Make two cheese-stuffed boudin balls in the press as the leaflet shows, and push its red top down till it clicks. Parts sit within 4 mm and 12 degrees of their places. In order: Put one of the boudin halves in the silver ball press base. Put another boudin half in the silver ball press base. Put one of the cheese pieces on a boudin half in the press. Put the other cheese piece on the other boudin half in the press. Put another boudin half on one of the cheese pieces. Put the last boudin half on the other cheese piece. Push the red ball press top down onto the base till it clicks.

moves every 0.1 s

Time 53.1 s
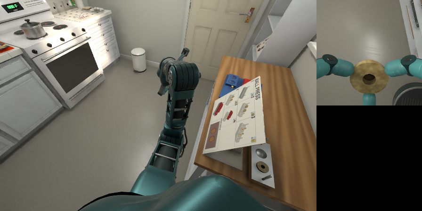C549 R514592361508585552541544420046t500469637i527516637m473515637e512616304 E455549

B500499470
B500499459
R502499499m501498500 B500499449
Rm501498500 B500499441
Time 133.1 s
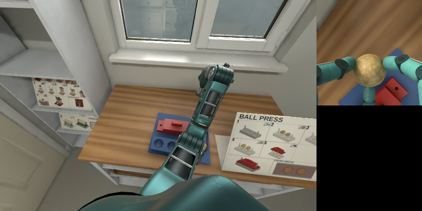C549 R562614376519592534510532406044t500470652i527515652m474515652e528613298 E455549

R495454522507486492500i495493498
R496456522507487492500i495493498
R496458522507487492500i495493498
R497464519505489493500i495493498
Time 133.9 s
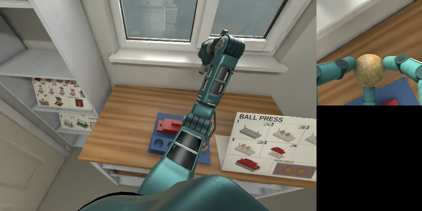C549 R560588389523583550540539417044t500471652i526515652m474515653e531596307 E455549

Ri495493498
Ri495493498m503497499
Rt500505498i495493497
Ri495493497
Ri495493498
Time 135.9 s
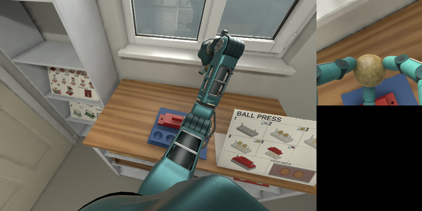C549 R560589389523583550540539417043t500471652i526515652m474515652e531596306 E455549

Ri495493498m504497499 B459499532
Ri495493497m504497499 B455499535
Ri495493497m504497499 B452498538
Ri495493497 B449498542
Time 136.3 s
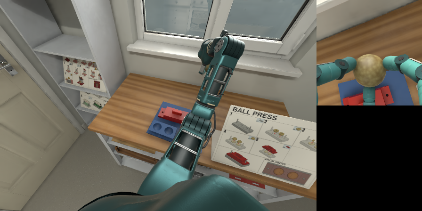C549 R560589389523583550540539417043t500471652i526515652m474515652e531596307 E455549

Ri495493498 B446498543
Ri495493498 B443498544
Ri495493498 B440497547
Ri495493498 B438497550
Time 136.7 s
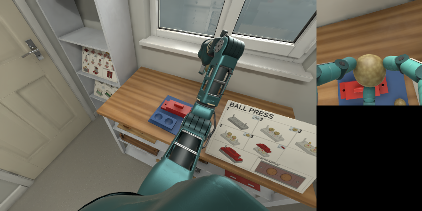C549 R560588389523583550540539417043t500471652i526515652m474515652e532596305 E455549

R499500500i495493498 B436497551
Rt500504499i495493498 B434497552
Ri495493497 B431496554
Ri495493497 B429496556
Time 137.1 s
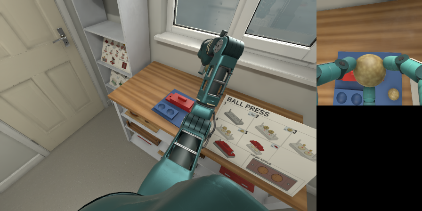C549 R559589389523583550540539417043t500471652i526515652m474515652e531596307 E455549

Ri495493498 B429496556
Ri495493498m504497498 B428496556
Ri495493498m504497498 B427496557
Ri495493498 B426496558
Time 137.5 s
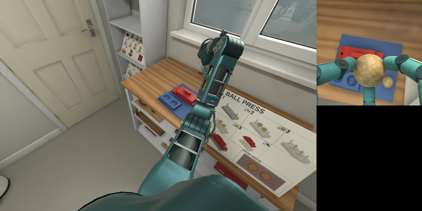C549 R559588389523583551540539417043t500471652i526515652m474515652e531596307 E455549

Ri495493498m503497499 B425495559
Ri495493498m503497499 B425495559
Ri495493498m503497499 B426496557
Ri495493498m503497499 B426496556
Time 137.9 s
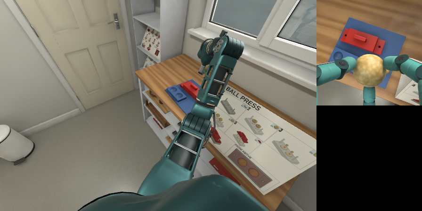C549 R559588389523583551540540417043t500471652i526515652m474515652e531596307 E455549

Ri495493498m503497499 B427495558
Ri495493498m503497499 B428495558
Ri495493498m503497499 B429496554
Ri495493498m503497499 B430496552
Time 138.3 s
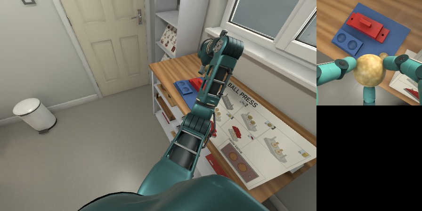C549 R559588389523583551540540417044t500471652i526515652m474515652e531596307 E455549

Ri495493498m503497499 B432496553
Ri495493498m503497499 B434496552
Ri495493498m503497499 B436496549
Ri495493498m503497499 B438496547
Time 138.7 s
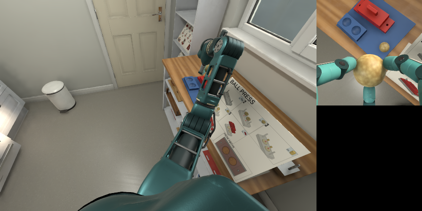C549 R559588389523583551540540417044t500471652i526515652m474515652e531596307 E455549

Ri495493498m503497499 B441497544
Ri495493498m503497499 B443497542
Ri495493498m503497499 B446497540
R500500501i495493498m503497499 B449498537
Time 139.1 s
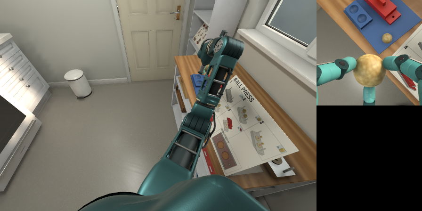C549 R559588389523583551540540417044t500471652i526515652m474515652e531596307 E455549

Ri495493498m503497499 B453498533
Ri495493498m503497499 B456498531
Ri495493498m503497499 B460499528
R500500500i495493498m503497499 B464499524
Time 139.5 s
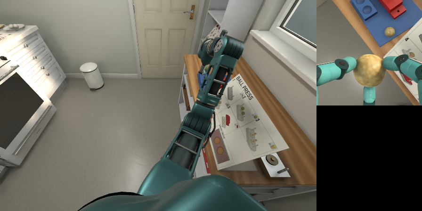C549 R559588389523583551540540417044t500471652i526515652m474515652e531596307 E455549

Ri495493498m503497499 B467499523
Ri495493498m503496499 B471499520
Ri495493498m503496499 B475500515
R500500500i495493498m503496499 B479500512
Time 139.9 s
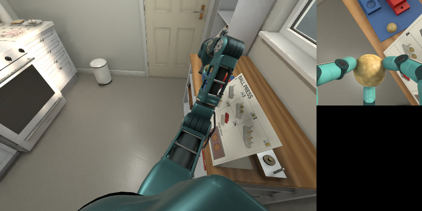C549 R559588389523583551540540417044t500471652i526515652m474515652e531596307 E455549

Ri495493498m503496499 B484500511
Ri495493498m503496499 B488500509
Ri495493498m503496499 B492500506
Ri495493498m503496499
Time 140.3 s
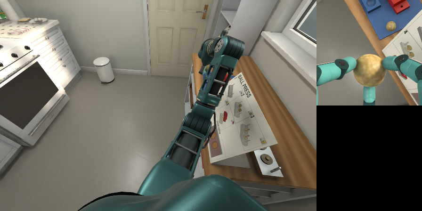C549 R560588389523583551540540417044t500471652i526515652m474515652e531596307 E455549

Ri495493498m503496499 B499500499
Ri495493498m503496499 B500500491
Ri495493498m503496499 B500500479
R502500499i495493498m503496499 B500500467
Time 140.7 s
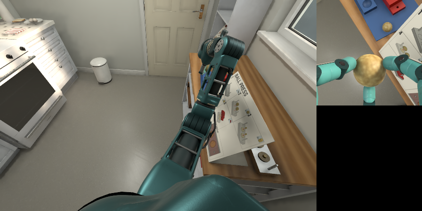C549 R560588389523583550540539417044t500471652i526515652m474515652e532596306 E455549

Ri495493498m503496499 B500500457
Ri495494497m503496498 B500500449
R501500500i495494497m503496498 B500500441
Ri495494498m503496499 B500500434
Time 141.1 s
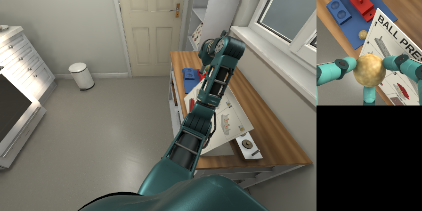C549 R560589389523583550540539417043t500471652i526515652m474515652e533596306 E455549

R501499499i495494498m503496499 B500500428
Ri495494498m503496499 B500500425
Ri495494498m503496499 B499500423
Ri495494498m503496499 B499500421
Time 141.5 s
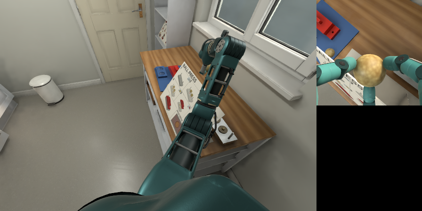C549 R560589389523583550540539417044t500471652i527515652m474515652e531596306 E455549

Ri495494498m503496499 B500500421
Ri495494498m503496499 B500500424
Ri495494498m503496499 B499500428
Ri495494498m503496499 B499500433
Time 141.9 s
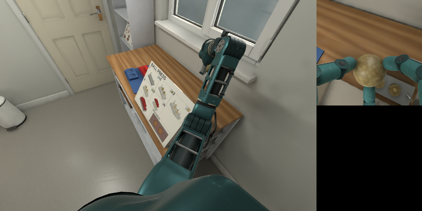C549 R560589389523583550540540417044t500471652i527515652m474515652e534596306 E455549

Ri495494498m503496499 B500500440
Ri495494498m503496499 B500500448
Ri495494498m503496499 B500500457
R498500500i495494498m503496499 B500500466
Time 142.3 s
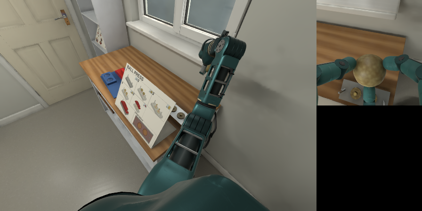C549 R560589389522583551540540417044t500471652i527515652m474515652e533596306 E455549

Ri495494498m503496499 B499500476
R499500500500500499500i495494498m503496499 B499500487
R498499500i495494498m503496499
Ri495494498m503496498
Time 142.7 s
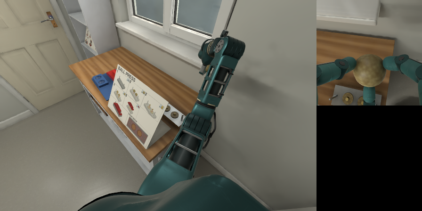C549 R560588389523583551540539417044t500471652i527515652m474515653e531596307 E455549

Ri495494498m503496498
R500500500i495494498m503496498
Rt500505499i495494498m503496499
Ri495494498m503496499
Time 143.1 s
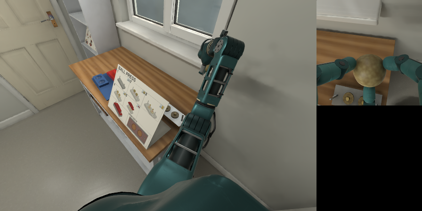C549 R560588389523583551540539417043t500471652i527515652m474515652e531596307 E455549

Ri495494498m503496499
Ri495494498m503496499
Ri495494498m503496499
Ri495494498m503496499
R497503498499498500500i495494498m503496499
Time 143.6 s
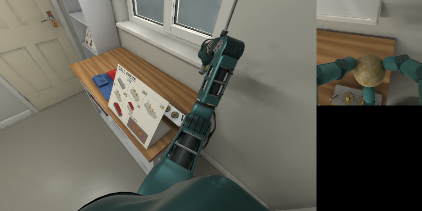C549 R560588389523583551540539417043t500471652i527515652m474515652e531596307 E455549

R491510496498495499500i495494498m503496499
R484518493496492498500i495494498m503496499
R476524490493488498500i495494498m503496498
R471529488491485498500i495494498m503496498
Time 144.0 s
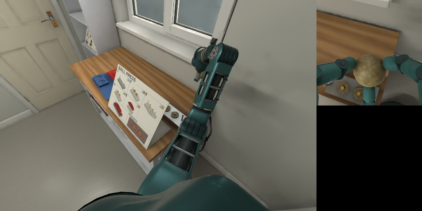C549 R553596386519586548551533420043t500471652i527515652m474515652e529601305 E455549

R469530486491485498500i495494498m503496499
R469529485491485499500i495494498m503496499
R470529485489486499500i495494498m503496499
R472529486488486499500i495494498m503496499
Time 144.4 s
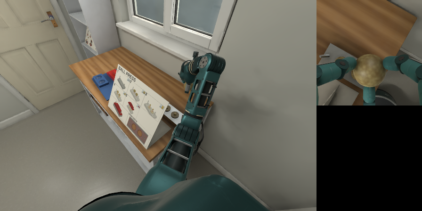C549 R538611379511592537570519432043t500471652i527515652m474515652e524608304 E455549

R475531487488486499500i495494498m503496499
R479534489488486500500i495494498m503496499
R484537491488487500500i495494498m503496499
R488541493488487500500i495494498m503496499
